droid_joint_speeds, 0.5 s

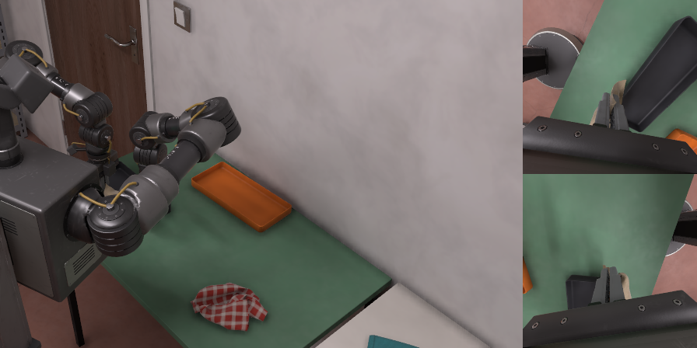R joints 100 8 -116 107 -64 3 99, 455 -70 907, 0 0 -100, -100 1 0, 3. L joints 98 15 -113 110 -68 0 93, 458 116 907, 0 0 -100, 100 -2 0, 4. Torso joints 756. Base. Camera -716 -956 2182, 71 34 -61, 46 -89 5

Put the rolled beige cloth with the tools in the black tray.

[0.00, 0.00, 0.00, 0.00, 0.00, 0.00, 0.00, 0.96, 0.00, 0.00, 0.00, 0.00, 0.00, 0.00, 0.00, 1.00, 0.000, -0.013, 0.000, 0.062]
